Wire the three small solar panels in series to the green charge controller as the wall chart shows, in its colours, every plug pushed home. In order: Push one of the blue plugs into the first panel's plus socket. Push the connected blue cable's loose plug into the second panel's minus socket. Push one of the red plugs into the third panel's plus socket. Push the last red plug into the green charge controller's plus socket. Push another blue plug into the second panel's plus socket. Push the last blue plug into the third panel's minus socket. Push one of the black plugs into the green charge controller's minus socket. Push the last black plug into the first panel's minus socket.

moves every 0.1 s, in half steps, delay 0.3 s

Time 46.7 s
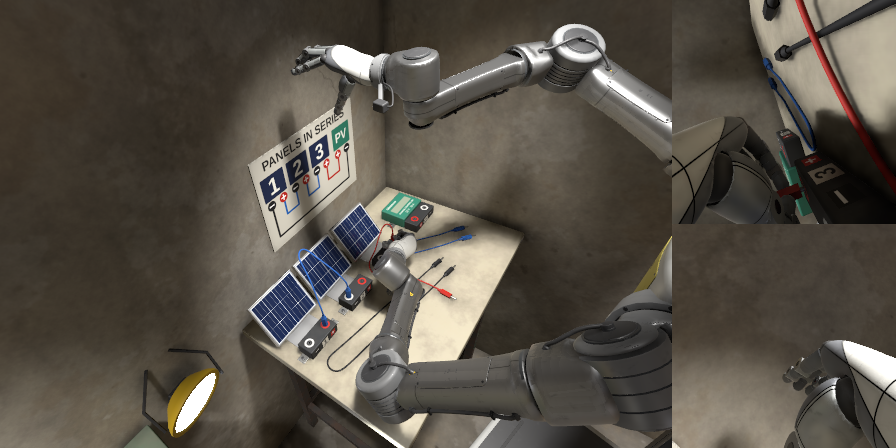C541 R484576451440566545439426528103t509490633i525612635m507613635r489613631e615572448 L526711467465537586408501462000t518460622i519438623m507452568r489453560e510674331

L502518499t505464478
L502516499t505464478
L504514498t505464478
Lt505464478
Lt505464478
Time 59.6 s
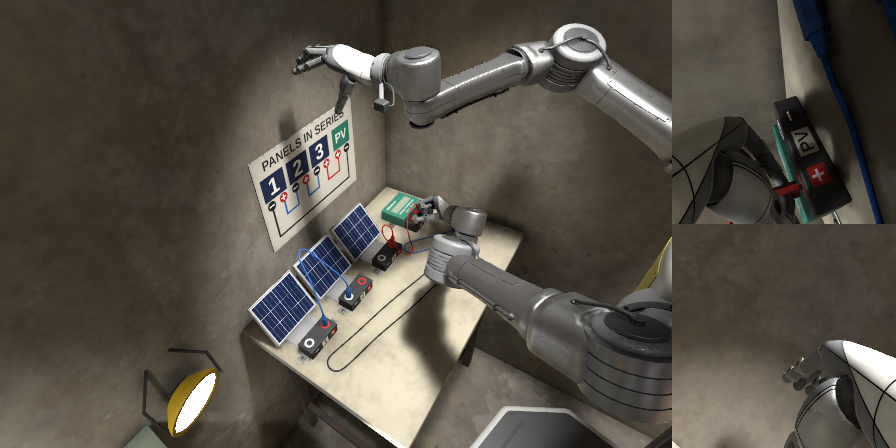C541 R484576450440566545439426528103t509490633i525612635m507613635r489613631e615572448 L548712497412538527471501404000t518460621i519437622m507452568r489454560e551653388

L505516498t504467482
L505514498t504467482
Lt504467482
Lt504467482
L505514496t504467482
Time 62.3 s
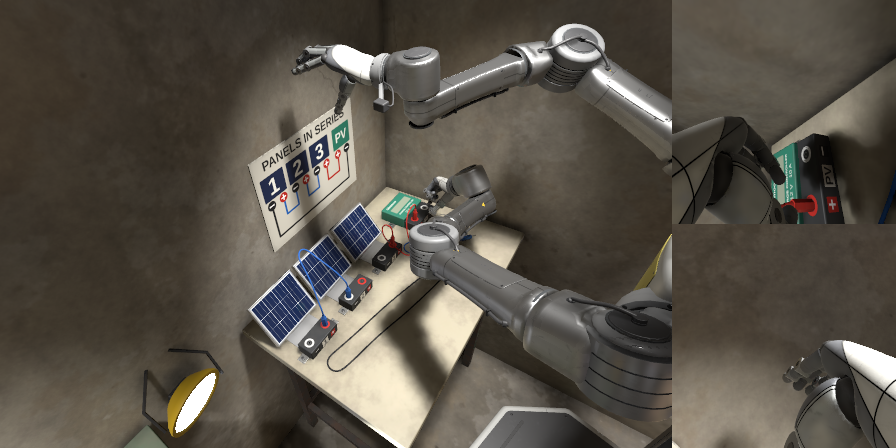C541 R484576451440566545439426529103t509490633i525612635m507613635r489613631e615572448 L560698490452588504493500400013t516470622i518428623m507453580r489456571e538643387

L515494474500488465500e476512480
L513502475500488465500
L513506475502488464500
L513510475503488463500
L513510475503488463500
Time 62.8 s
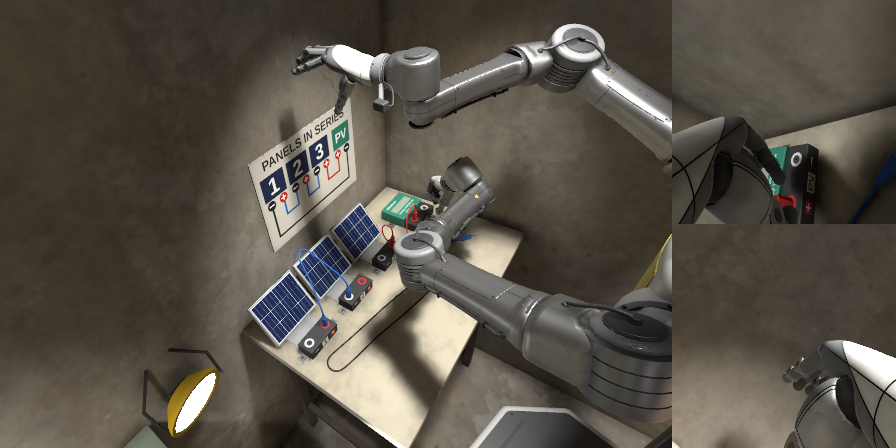C541 R484576451440566545439426529103t509490633i525612635m507613635r489613631e615572448 L564696485482598500504500400013t516470622i518428623m507453580r489456571e531646381

L513512475504488465500
L515514474504488465500
L513514475506488464500
L513516475506488464500
L514518476507488466500
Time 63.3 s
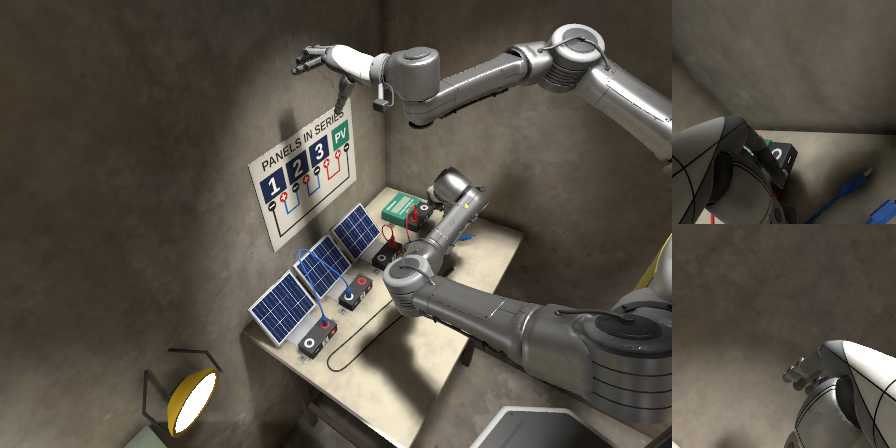C541 R484576451440566545439426529103t509490633i525612635m507613635r489613631e615572448 L569699478515599502515500401013t516470622i518428623m507453580r489456571e526657372

L512518477508490468500
L512516477507492475500
L513516479503494483500e500528471
L511510486e501514487
L507504495501500497500e501504497
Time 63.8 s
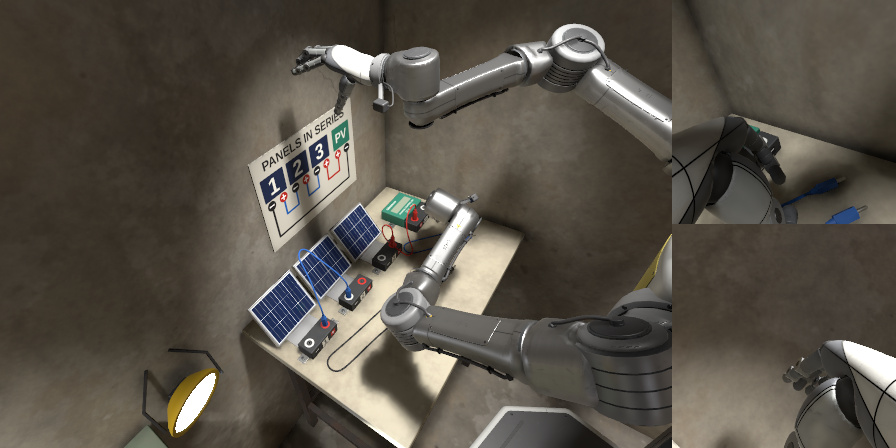C541 R484576451440566545439426529103t509490633i525612635m507613635r489613631e615572448 L573704473542590511525500403013t516470622i518428623m507453580r489456571e525670360

Le501500502
hold
hold
hold
hold
hold
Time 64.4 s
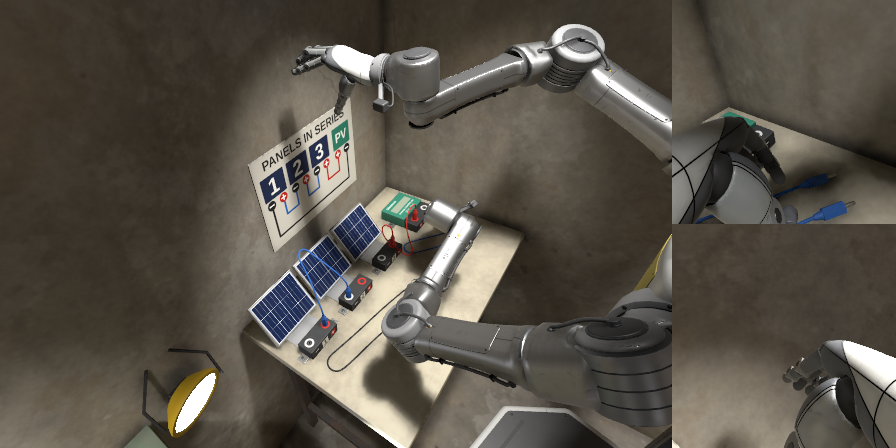C541 R484576451440566545439426529103t509490633i525612635m507613635r489613631e615572448 L574705471545588512525500403013t516470622i518428623m507453580r489456571e525672358

L503500501
hold
L502498499
hold
L506508499
L519532503
L534552507
L551560512
L558556513
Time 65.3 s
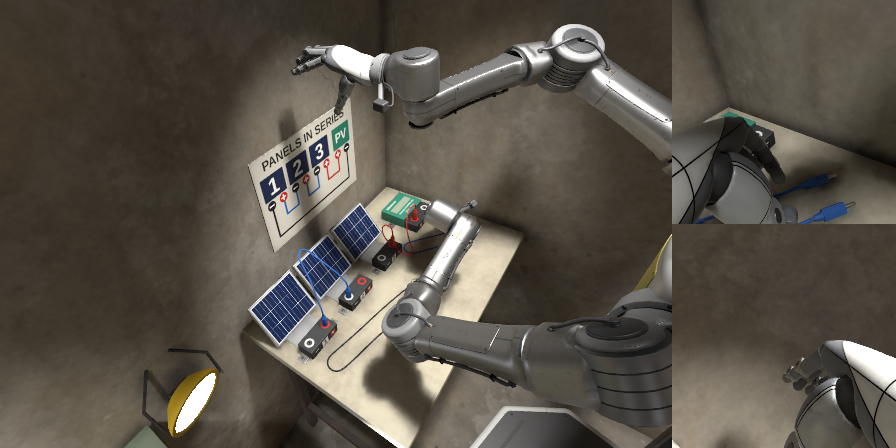C541 R484576451440566545439426529103t509490633i525612635m507613635r489613631e615572448 L575706472545588512525500403013t516470622i518428623m507453580r489456571e525672359

L556544512
L538534507
L521526502
L506520499
hold
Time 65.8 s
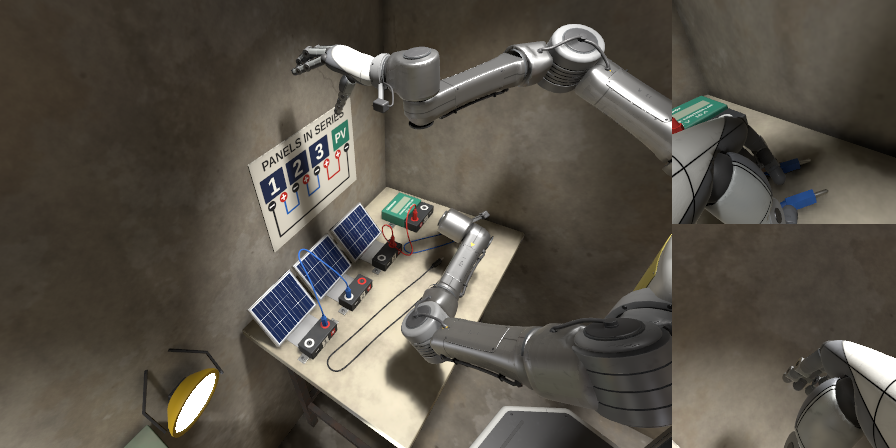C541 R484576451440566545439426529103t509490633i525612635m507613635r489613631e615572448 L587720475545588511525500403013t516470622i518428623m507453580r489456571e537680361

hold
Lt500501501
hold
Lt500498501i500502501
Lt501496501i501504501
Li501505500
Lt501495500i501505500
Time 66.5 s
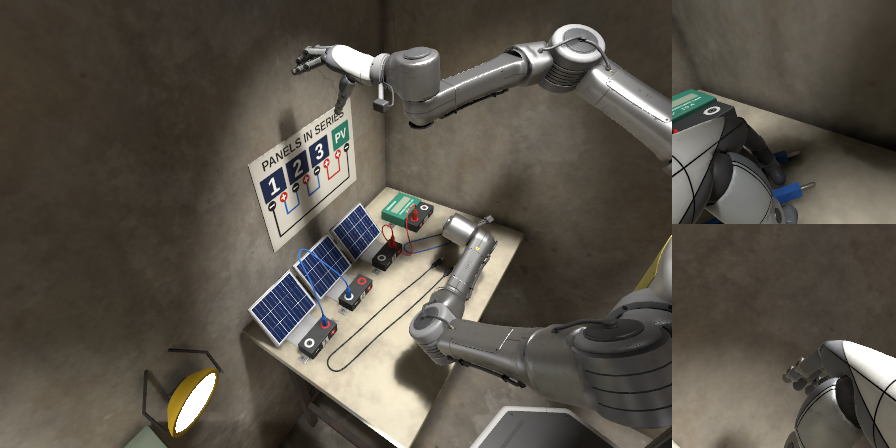C541 R484576451440566545439426529103t509490633i525612635m507613635r489613631e615572448 L589724475545588512525500403012t516469622i518429623m507453580r489456571e540682362

Lt501495500i500505500
Lt501495500i500505500
Lt500498499i500503499
Lt501489496i502511494m500500498r500500498
Lt502480492i504519489m500500496r500500497
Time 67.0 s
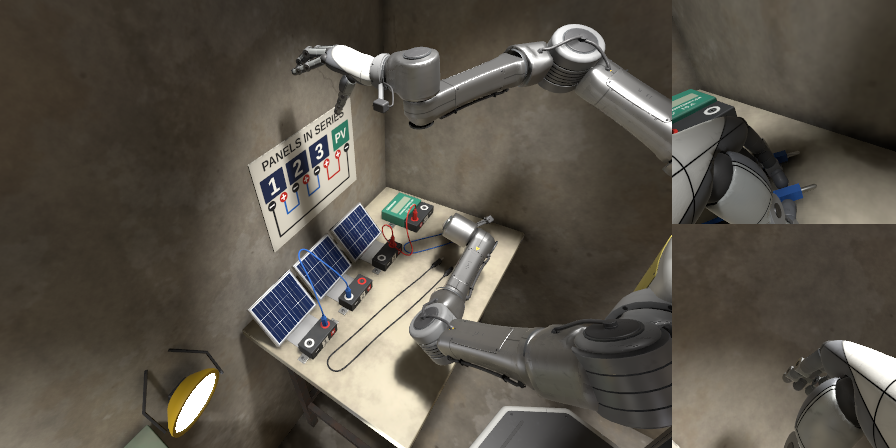C541 R484576451440566545439426529103t509490633i525612635m507613635r489613631e615572448 L589724475545588512525500403004t517464622i519435624m507453580r489456571e540682361

Lt502477490i504521487r500500497
L499496498t502478491i504520489m500500497r500500497
L499484498t502478490i504521488m500500497r500500497e489488505
L508470488500504500500t502480492i503519490m500500497r500500497
L522460466500510500500t501486494i502513493m500500497r500499497
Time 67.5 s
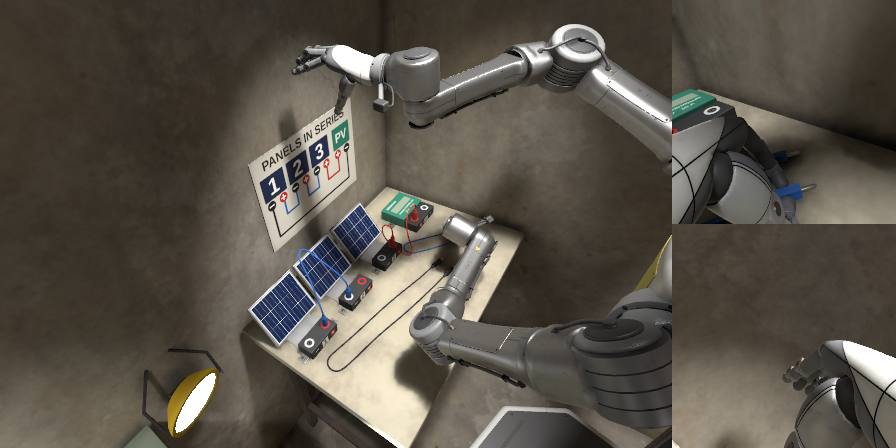C541 R484576451440566545439426529103t509490633i525612635m507613635r489613631e615572448 L589724475545588512525500403000t518461621i519437622m507453576r489456568e540682361

L531456442500518500500t500491497i500508497m500500497r500499497
L534458419500526500500t500489495i501510495m500500497r500499497
L526460405500530500500t501486495i502513494m500500497r500499497
L506462399499530498500t501484493i503515492m500499497e428474451
L485464397499532498500t501482492i503517491r500499499
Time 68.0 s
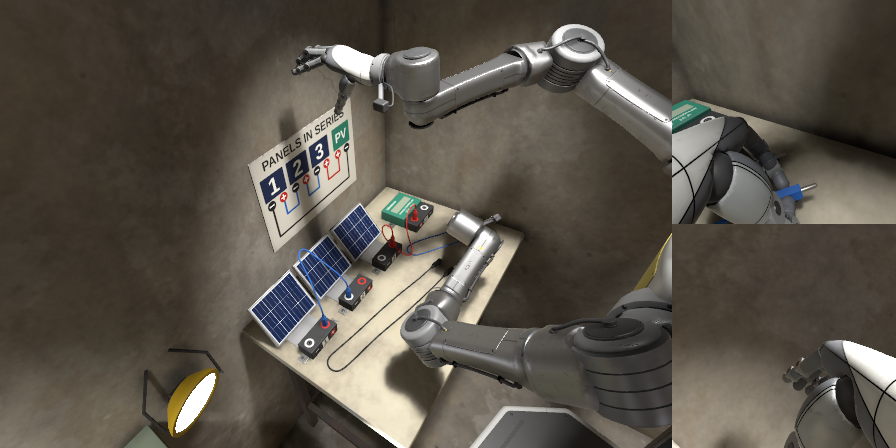C541 R484576451440566545439426529103t509490633i525612635m507613635r489613631e615572448 L593716467546588508517500401000t518461622i519438623m507452571r489455563e535680359

L470466397497532499500t502479490i504519489
L463468401497532499500t502478490i503520488
L455468404497532499500t502478490
L449470405497532499500t502478490
L443474407497532499500t502478489i504519488
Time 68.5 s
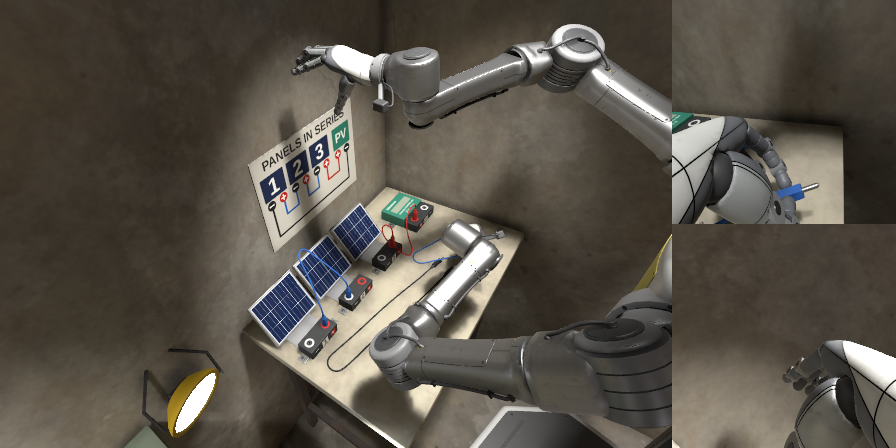C541 R484577451440566545439426529103t509490633i525612635m507613635r489613631e615572448 L590706438546588495488501401000t518461622i520438623m507452568r489454560e513672342

L439478411497530499500t502478489
L434480415498526501500t502478489
L435482422500518504500t502478490
L439484431503510512500t502478490e467444431
L445488441507504521500t502478490e475454434
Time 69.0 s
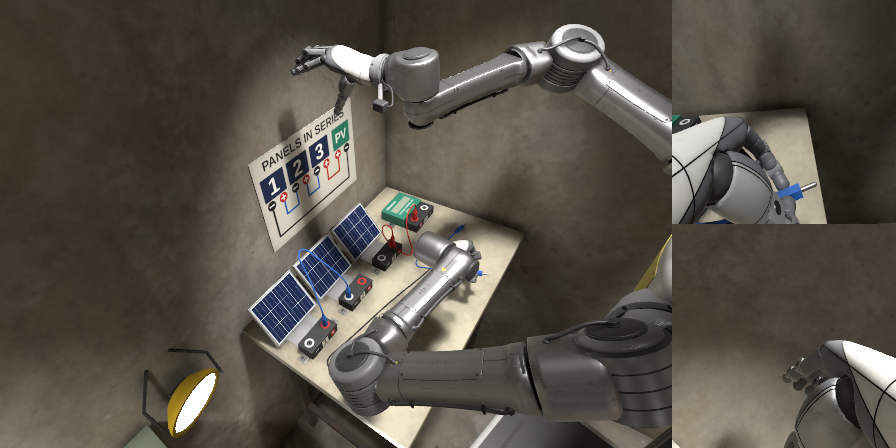C541 R484576451440566545439426529103t509490633i525612635m507613635r489613631e615572448 L576700416544588484464501407000t518461622i520438623m507452568r489454560e498658328

L449492450511502530500t502478489
L453494458514500536500t502478489
L452494465515500535500t502478489
L448494473515500535500t502478489
L446496482514502537500t502478489
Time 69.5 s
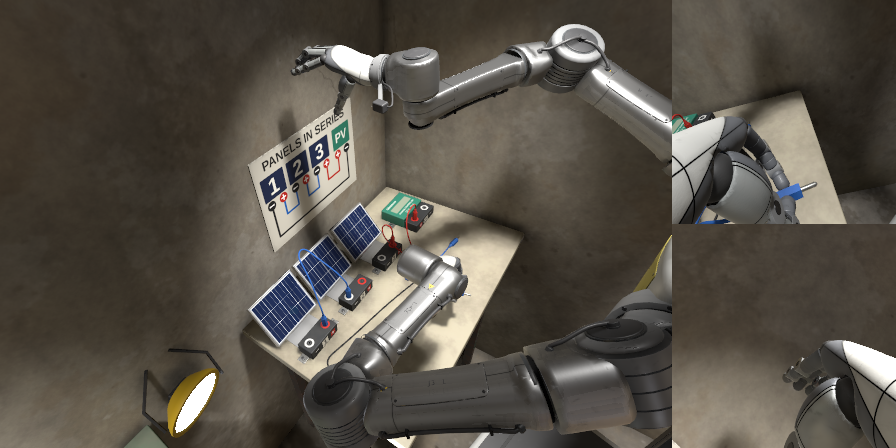C541 R484576451440566545439426529103t509490633i525612635m507613635r489613631e615572448 L559698400527596488459500409000t518461622i520438623m507452568r489454560e490645309

L447496493514502537500t502478489
L444496503514500536500t502478489
L447498513515500535500t502478489
L449498523516500537500t502478490
L453500532516500537500t502478490
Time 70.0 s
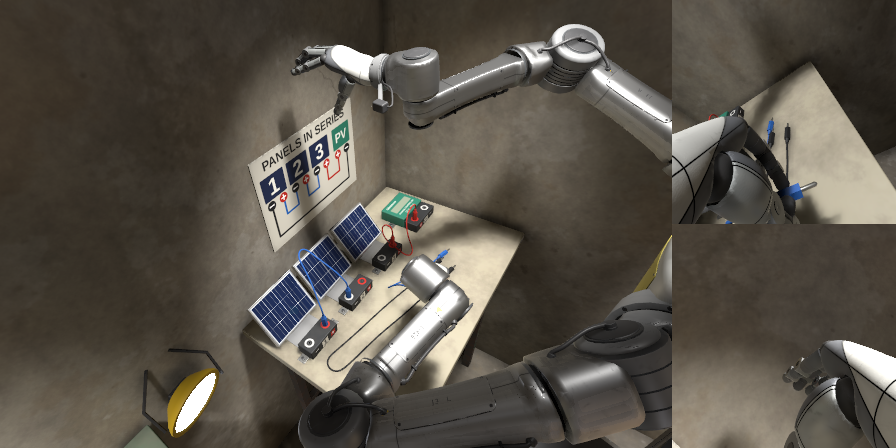C541 R484576451440566545439426529103t509490633i525612635m507613635r489613631e615572448 L543697396495600503458500409000t518461622i520438623m507452568r489454560e490642298

L455502537516500537500t502478489
L459502540516500537500t502478489
L460500542516500537500t502478489
L460502542516500537500t502478489
L460504542517500538500t502478489
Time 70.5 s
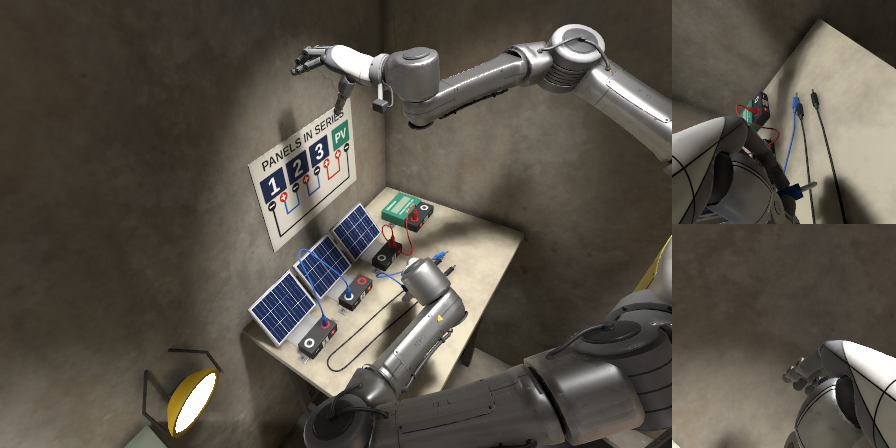C541 R484577451440566545439426529103t509490633i525612635m507613635r489613631e615572448 L528697404464592517458500409000t518461622i520438623m507452568r489454560e491646298

L460506542516500537500t502478490e514536522
L460506542516500537500t502478490e514532522
L460508542516500537500t502478489
L459512540516500537500t502478489
L459516540516500537500t502478489
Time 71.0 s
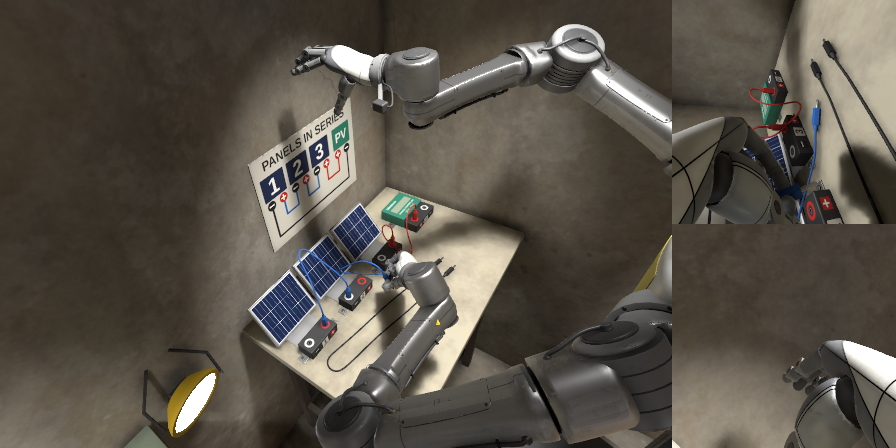C541 R484577451440566545439426529103t509490633i525612635m507613635r489613631e615572448 L515697416437572529458500409000t518461622i520438623m507452568r489454560e494655303

L459518540518500536500t502478490
L463522534515500528500t502478490
L470528526508502518500t502478489
L482526519t502478489e508512514
L493514510501500502500t502480491i503518490
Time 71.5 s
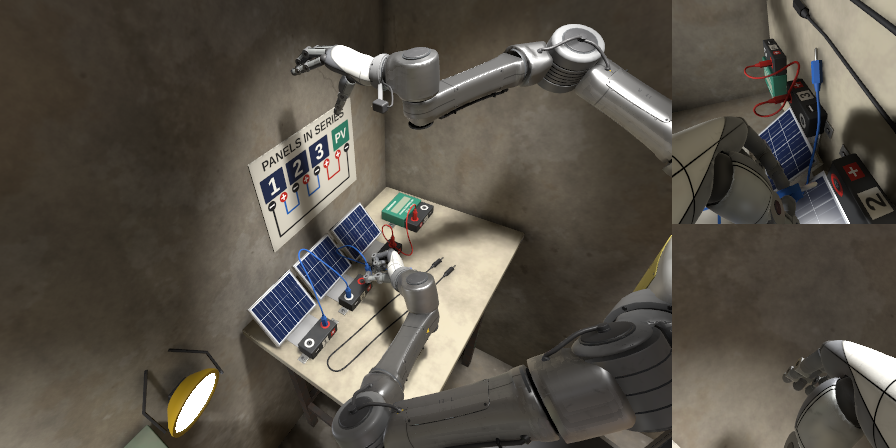C541 R484577451440566545439426529103t509490633i525612635m507613635r489613631e615572448 L503700427418544537459500409000t518461622i520438623m507452568r489454560e499666307

Lt501485493i502513493m500500499r500499499
Lt501491496i501507497m500499499
Lt501491496
Lt500490496
Lt501490496m500500501
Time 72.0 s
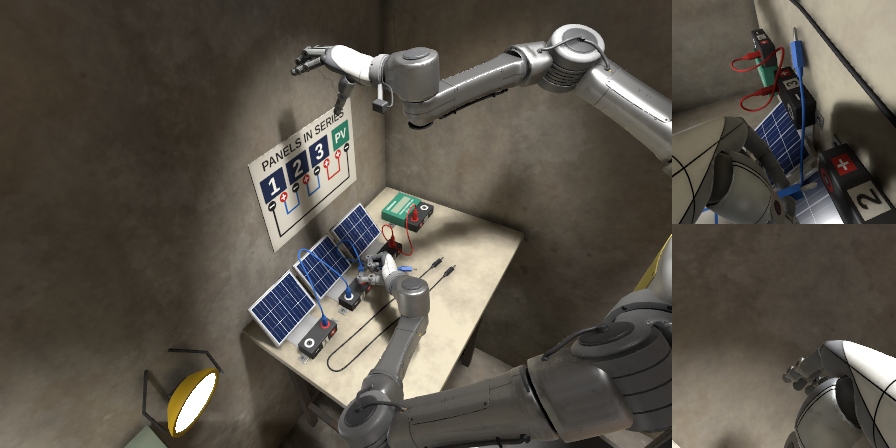C541 R484577451440566545439426529103t509490633i525612635m507613635r489613631e615572448 L499705431416539538459500409000t518461622i519438623m507451567r489453560e502669309

L503496501t501490496
Lt501490496
Lt501490496
Lt501490496
Lt501490496r500500501
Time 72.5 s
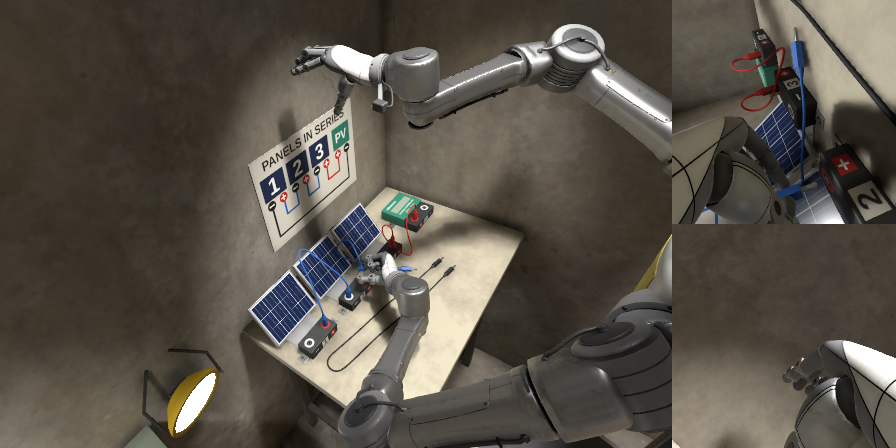C541 R484577451440566545439426529103t509490633i525612635m507613635r489613631e615572448 L499704431416539538459500409001t518461622i520438623m507451568r489453560e502669309

L503498501t501490496
L501506502503500501500t501490496
L500514504503500503500t501490496
L499516503t501490496
L500510500t501490496
L502508499t501490496
L504508498t501490496
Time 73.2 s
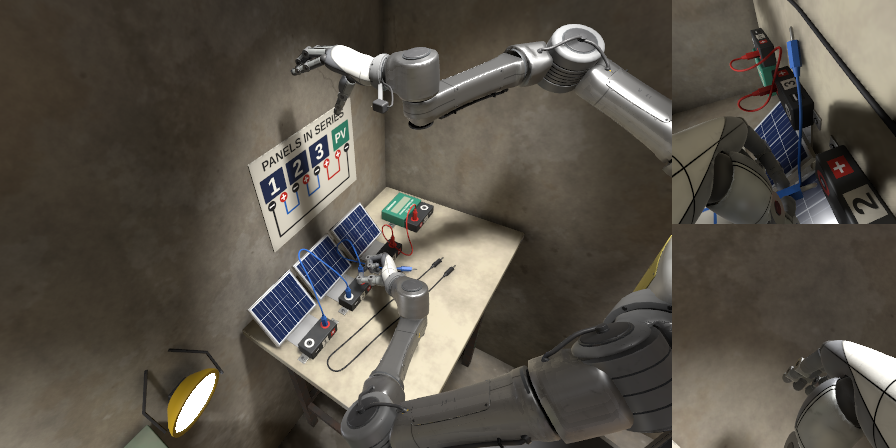C541 R484577451440566545439426529103t509490633i525612635m507613635r489613631e615572448 L499707432416538539459501409001t518461622i520438623m507451568r489453560e503671309

L505508498t501490496
L505508498499500498500t501490496
Lt501490496
L504504498t501488495i501510495
Lt501486494i502512494
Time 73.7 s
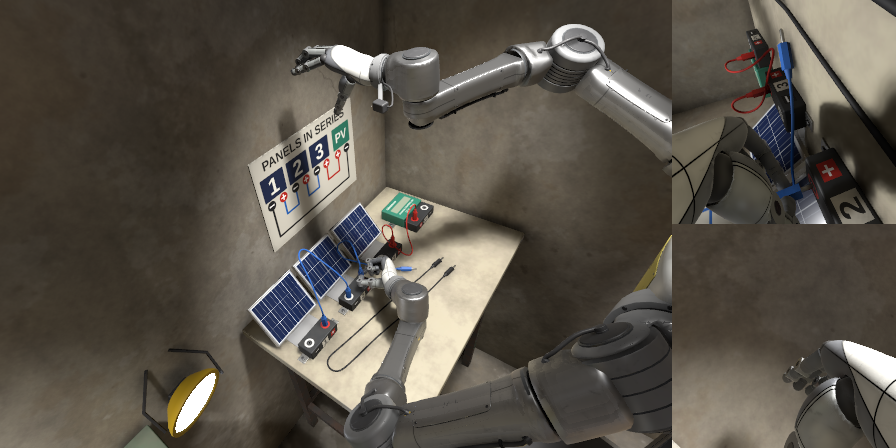C541 R484576451440566545439426529103t509490633i525612635m507613635r489613631e615572448 L499709431416537539458501409001t518461622i519438623m507451568r489453560e504673308

Lt502483492i503514492
Lt502481491i504516491
Lt502475488i504522486m500501500
L502504499t504466480i507530478r500501500
L503508501499500498500t504465480i507530477
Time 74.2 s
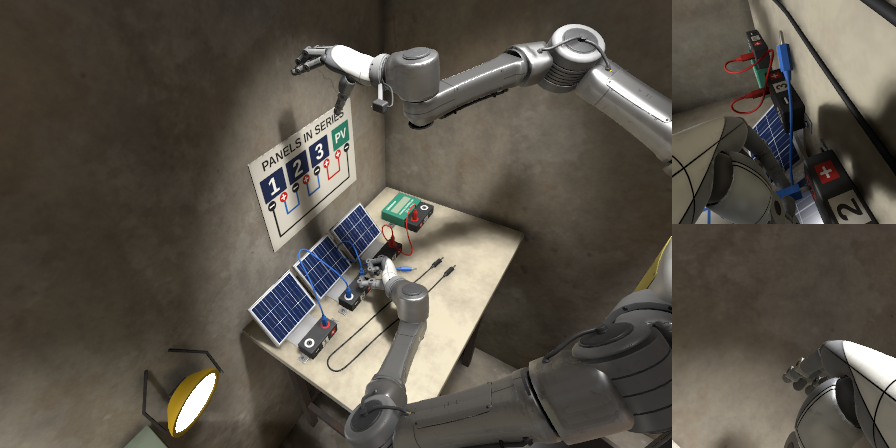C541 R484576451440566545439426529103t509490633i525612635m507613635r489613631e615572448 L499709431416538539459501409001t518461622i520438623m507451568r489453560e504673308

L503514501t505464479i508532476
L504520500t505464479
L504518500t505465479
L504522500t505465479
L504528500t505465479i508532475
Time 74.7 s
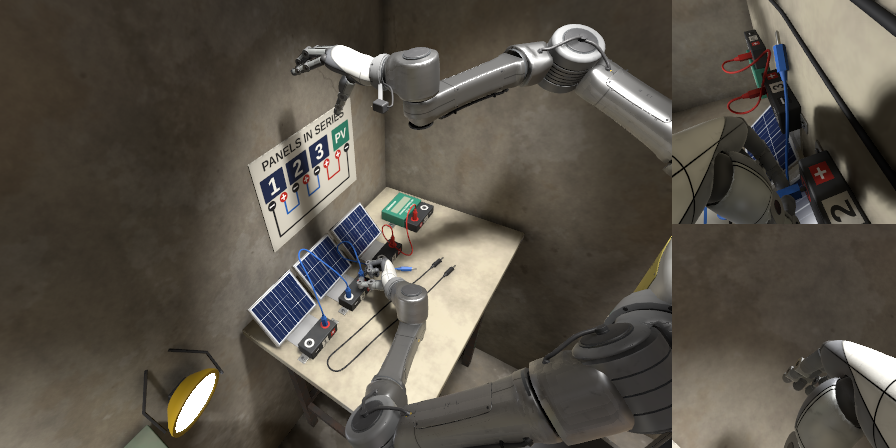C541 R483576451440566545439426529103t509490633i525612635m507613635r489613631e615572448 L499711431416539538459501409000t518460622i519438623m507452568r489454560e505674308

L504530498t505465479
Lt505465479
Lt505465479
L504516500t505465479
L504514500t505465479
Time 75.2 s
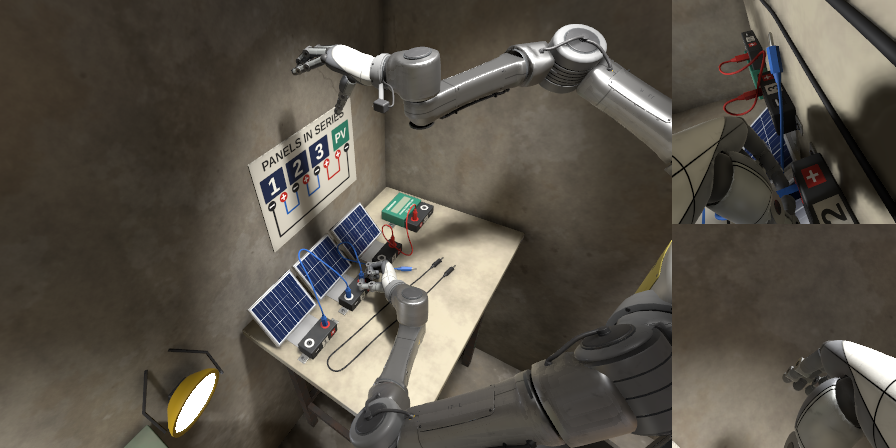C541 R484576450440566545439426528103t509490633i525612635m507613635r489613631e614572448 L499713431416538539459501409000t518460622i519438623m507452568r489454560e506675308

Lt505465479
Lt505465479
Lt505465479
Lt505465479
L504512500t503476488i505523485
L504504500t500494498i501506498
L504498500t500501500i500499500
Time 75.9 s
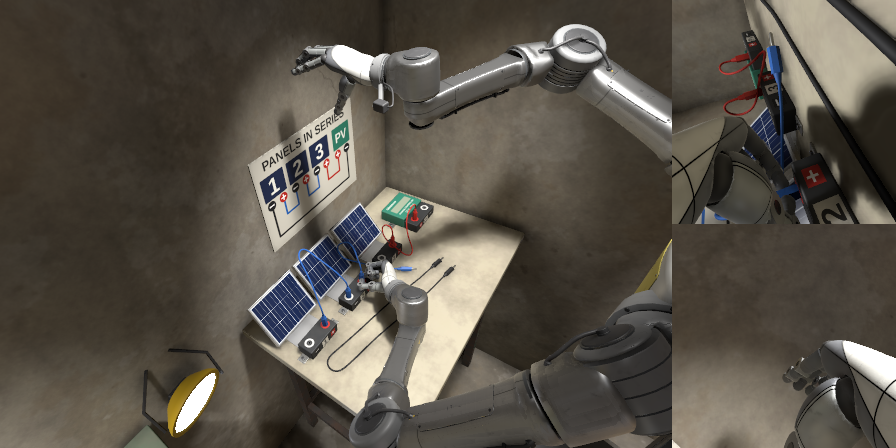C541 R484576451440566545439426529103t509490633i525612635m507613635r489613631e615572448 L499713431416538539459501409000t518460622i519438623m507452568r489454560e506675308

L503496501
L507494497i500498500
L522486490498500496500t500500499e492488501
L536476486495498489500t499503500i499496500
L538470487490496478500t499507500i499493500m500501505r500501504
L534468492489494470500t499507500i499493500m500502508r500503507
